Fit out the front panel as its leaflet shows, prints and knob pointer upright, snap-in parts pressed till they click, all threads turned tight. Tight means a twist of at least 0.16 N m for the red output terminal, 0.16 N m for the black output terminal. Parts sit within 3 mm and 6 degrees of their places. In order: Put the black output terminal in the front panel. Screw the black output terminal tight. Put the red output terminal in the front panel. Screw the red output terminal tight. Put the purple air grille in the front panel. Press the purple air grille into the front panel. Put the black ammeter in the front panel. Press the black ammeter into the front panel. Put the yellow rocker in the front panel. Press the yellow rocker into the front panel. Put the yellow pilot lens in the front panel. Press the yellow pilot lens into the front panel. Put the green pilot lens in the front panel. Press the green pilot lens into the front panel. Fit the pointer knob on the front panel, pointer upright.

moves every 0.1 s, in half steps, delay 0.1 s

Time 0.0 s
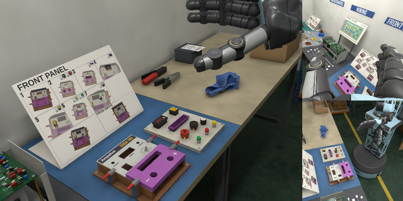C529 R521537382401509507503467594152t500408676i530590678m500590678r470590678e649436405

hold
Ri500503499r500503499
Ri500513494r500513494
Ri500520490r500520490
Ri500528482r500528482
Ri500522485r500522485
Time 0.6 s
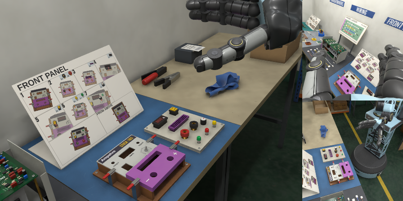C529 R521537382401509507503467594152t500408676i530605672m500590678r470605672e649436405

Ri500515489r500515489
Ri500508494r500508494
hold
hold
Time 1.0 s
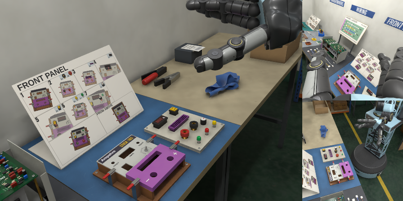C529 R521537382401509507503467594152t500407676i530624657m500590678r470624657e649436405

R497508497499500498500t500504500m500497500
R491520494500498492500t500507500m500493500
R479540492500498484500t500510500m500490500
R469560500498498477500t500511500m500489500
R461576517497500470500t500510499m500489499
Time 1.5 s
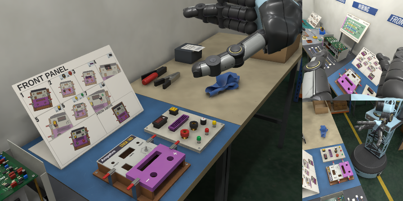C529 R519541381401515506501467594146t500414676i530624658m500583679r470624658e647436405

R456584540498502467500t500508499m500489499
R457578563500506467500t500507499m500490499
R461572579500508469500t500506500m500490500
R467566588501510471500t500507500m500489500
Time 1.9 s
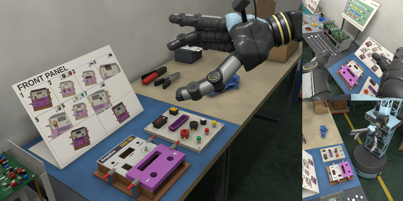C529 R511558388407535508496468595121t500425676i530624658m500569678r470624658e638439404

R473560596501512473500t500508500m500488500
R480556600500512475500t500509500m500488500
R483550603500512477500t500509500m500488500
R489548605502512478500t500509500m500488500
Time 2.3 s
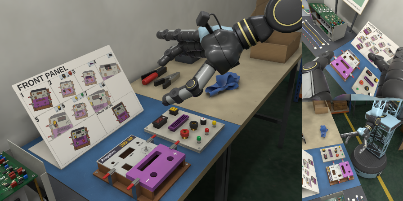C529 R505572409416553515498469595098t500434676i530624658m500555678r470624658e628442408

R493546606502512478500t500509500m500488500
R499544607500514477500t500509500m500488500
R505542609499514479500t500509500m500488500
R511542608499514479500t500509500m500489500
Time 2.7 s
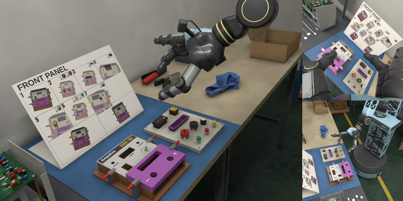C529 R504582431427565522501469595074t500443676i530624658m500541678r470624658e622444412

R515542609499514479500t500510500m500495500
R520540606498512477500t500511500m500495500
R524540606496512476500t500512500
R530540605496512476500t500512500
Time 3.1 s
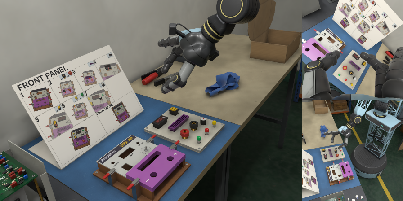C529 R507589450438574527504469595058t500452676i530624658m500533678r470624658e618446414

R537544603494514476500t500508500m500500501
R544550594491512471500t500503499i500500499m500494499r500500499
R551558583486512465500t500501500i500501499m500499500r500501499
R548570548482508458500t500504500m500501500e430548484
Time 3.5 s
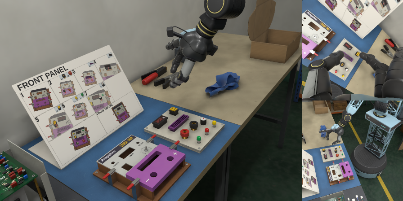C529 R515598470454584527507473596045t500462676i530623658m500531678r470623658e610450416

R541580500475502454500t500504499m500497499e423556486
R537588462471498453500t500509498i500499501m500489497r500499501e420562491
R532592442470496457500t500502500i500502498m500501500r500502498e420566498
R525592451476496467500i500503497r500503497e428564508
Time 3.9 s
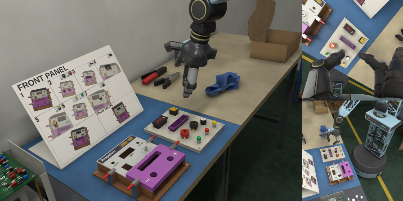C529 R525616471485598510503490599033t500467675i530622660m500524676r470622660e592464414

R517588467483496479500i500503497r500503497
R508574484492498490500i500504496r500504496
R504554493
R501532498
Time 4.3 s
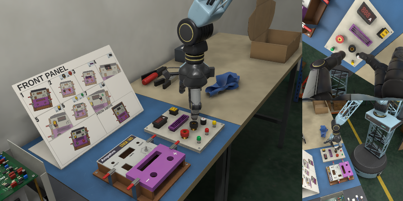C529 R529633465499600501501499600040t500466676i530622660m500530678r470622660e582474416

hold
hold
hold
hold
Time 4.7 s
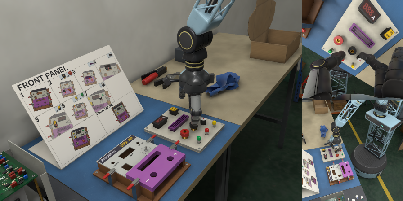C529 R528635465498600501501499600041t500466676i530622660m500530678r470622660e581475417

hold
hold
R501508498498500499500
R501516498499500498500
R500524500
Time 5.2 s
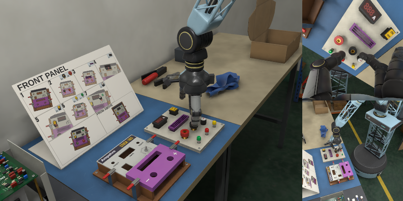C529 R529636465498600500501500600041t500466676i530622660m500530678r470622660e581475417

R499528502
R501524502
R501520502
hold
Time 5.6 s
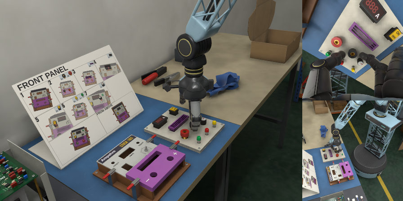C529 R529641465499600500501500600041t500466676i530622660m500530678r470622660e578478419

hold
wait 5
Rt500503500i500503497m500497500r500503497
Rt500505500m500496500
Rm500496500
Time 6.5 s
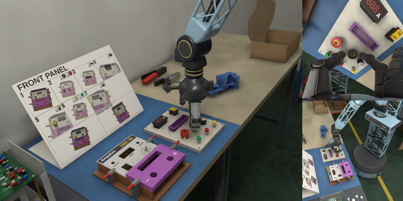C529 R529642465499600500501500600039t500467676i530622660m500530678r470622660e578479419

Rt500505500m500496500
Rt500505500m500496500
Rm500496500
Rt500505500m500496500
Rt500502499m500497499
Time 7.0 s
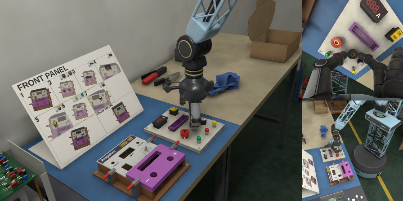C529 R529642465499600500501500600028t500473676i530621660m500525678r470621660e578479419

Rt500506498i500501499m500489497r500501499
Rt500511496i500497503m500482493r500497503
R500494500t500512496i500493505m500480493r500493505
R500484500t500514496i500492506m500480493r500492506
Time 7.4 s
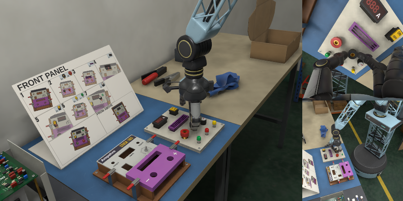C529 R529642465499600500501500600024t500475675i530619662m500523677r470619662e578479419

R500470500500490500500i500492506m500481493r500492506
R501460498500472500500i500492505r500492505
R499454496500452500500i500492505r500492505
R494452490500432500500
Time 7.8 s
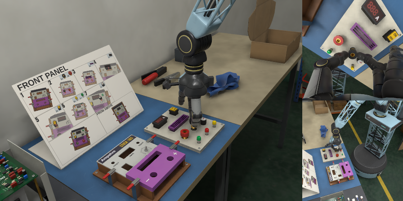C529 R529636465499600500488500599024t500475676i530608670m500523678r470608670e582474419

R492456483501420498500i500494503r500494503
R488462476501414498500
R483470469500410500500i500495503r500495503
R481478464500410500500i500495503r500494503
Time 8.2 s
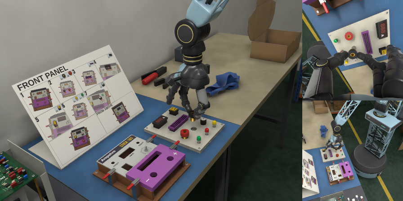C529 R527628462500600500444500583024t500475676i530602673m500523678r470602673e587469422

R479486461500410500500
R478492457500410500500
R477496455498412499500
R477496455498412499500r500498501e501502513
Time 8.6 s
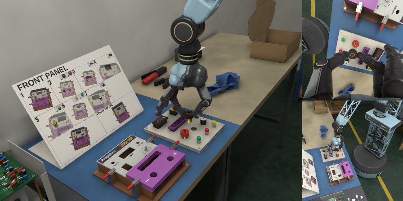C529 R523625454500600501405499532024t500475676i530598676m500523678r470597676e590466426

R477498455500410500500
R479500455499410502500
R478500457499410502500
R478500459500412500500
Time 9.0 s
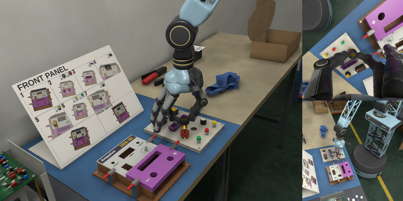C529 R518625445500600500405500470024t500475676i530598676m500523678r470595676e590467428

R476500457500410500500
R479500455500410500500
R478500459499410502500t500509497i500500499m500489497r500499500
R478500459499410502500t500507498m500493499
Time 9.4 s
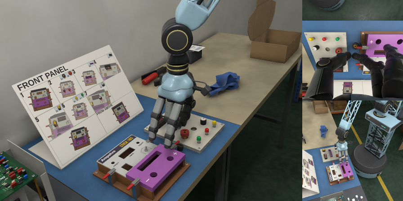C529 R513625435500600501447501415000t500486672i530598676m500506672r470595676e588469434

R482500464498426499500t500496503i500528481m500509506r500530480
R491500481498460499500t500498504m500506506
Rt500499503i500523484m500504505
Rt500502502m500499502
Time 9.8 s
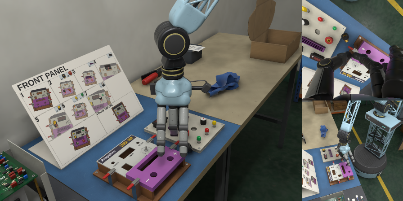C529 R510625430500600500487500401004t500484675i530621660m500512677r470620661e587471437

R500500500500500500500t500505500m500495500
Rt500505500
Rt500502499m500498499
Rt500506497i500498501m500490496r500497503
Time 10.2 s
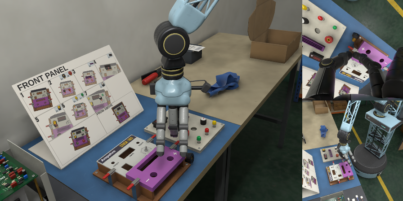C529 R509625430500600500487500401000t500488676i530625657m500509678r470625657e587471437

Rt500510496i500495504m500485493r500493506
R504502499501502502500t500504498i500497503m500492496r500494505
R511506497502502507500t500492500i500501500m500508499r500499500
R518510494505504514500t500480500i500503497m500521500r500505496
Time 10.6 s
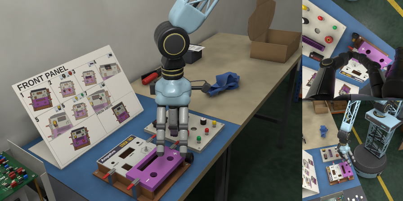C529 R510625430499600501486500401000t500488675i530621660m500507677r470619662e588470436

R525514492505506520500t500480500i500503497m500523501r500506495
R527516491507510527500i500503497
R527516491509510529500t500492500m500508501
R525514492507508527500r500502498
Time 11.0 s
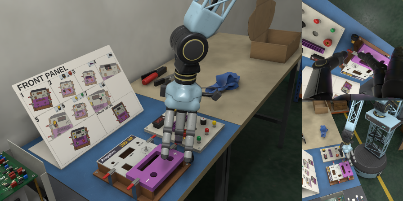C529 R514628428487599504482502402033t500471676i530621660m500528678r470624658e591466430

R520510493506508524500i500505496
R518510496505508522500
R519510492505506520500i500503497
R516510494506506518500
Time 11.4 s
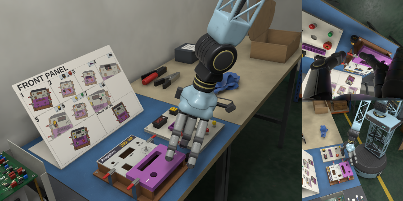C529 R517630427470595509476501403039t500468676i530624657m500530678r470623659e593463415

R516510494506506518500
R516510494505506522500
R520514495506506524500e498526396
R522514493507508529500
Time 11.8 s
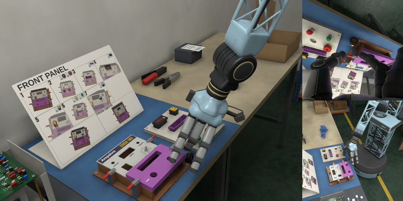C529 R521633425457589513471500404039t500468676i530625656m500530678r470623659e593466392

R524518494506510531500
R527518491506510533500
R527520493507508529500
R524518494506506524500
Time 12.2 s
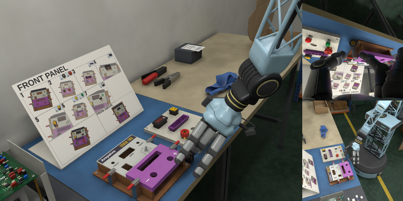C529 R525635424441578518466496406039t500468676i530625656m500530678r470623659e592476373

R520516495504504518500
R515512498503502513500
hold
hold
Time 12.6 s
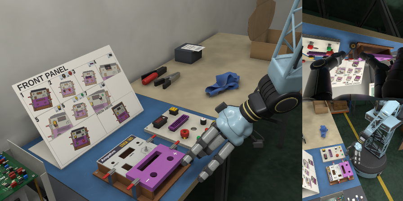C529 R528638423433571521464494407039t500468676i530625656m500530678r470623659e590482366

hold
hold
hold
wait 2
R498508499
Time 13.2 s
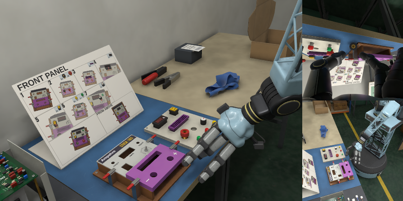C529 R529638423432570522464494407039t500468676i530625656m500530678r470623659e590483365

R494516500
R487526501
R483532502
R481532503
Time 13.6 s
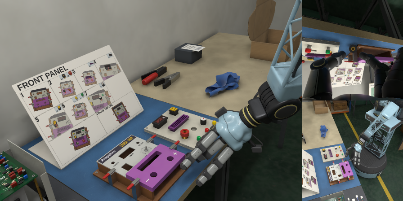C529 R527642423432570522464494407039t500468676i530625656m500530678r470623659e587486365

R482528506498502499500
R484520506
R490514506500500500500
R494506500
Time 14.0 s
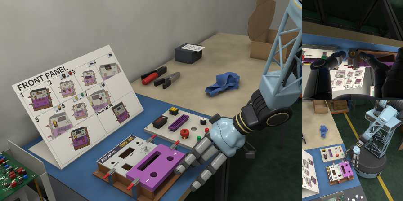C529 R523647424433571522463494407039t500468676i530625656m500530678r470623659e582492365

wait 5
Rm500501500
hold
hold
Rt500503500m500497500r500502498
Rt500504500m500495500
Rt500504500
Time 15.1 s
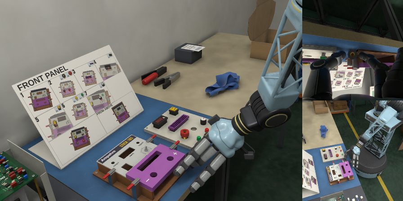C529 R523647424432570522464494407037t500468676i530625656m500529678r470623659e582492365

Rt500504500m500495500r500502498
Rt500504500m500495500
Rt500504500m500495500
Rt500499500m500499500
